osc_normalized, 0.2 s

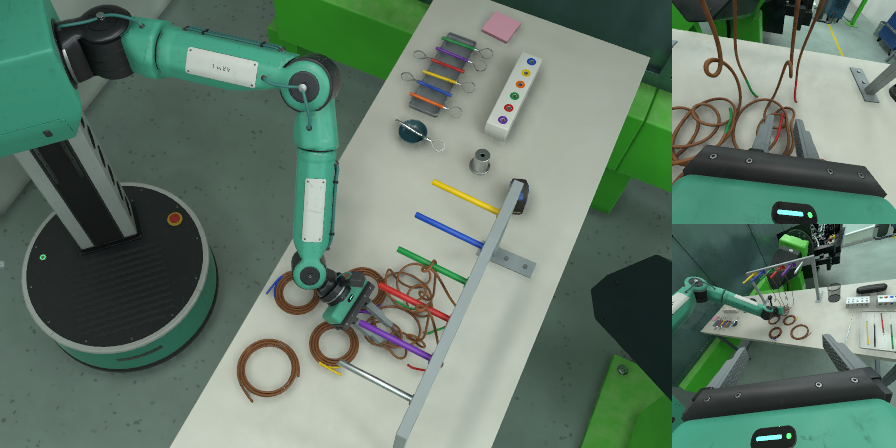R 550 -28 1291, 20 88 -44, 93 -31 -20, 110. L 668 607 901, 63 53 -56, 65 -76 0, 30. Camera 1164 370 2454, -44 13 -89, 31 95 -1

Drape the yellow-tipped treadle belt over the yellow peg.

[-0.004, -0.001, 0.002, 0.000, 0.000, 0.000, -1.00, -0.129, -0.114, 0.148, -0.060, 0.067, -0.084, 0.46]
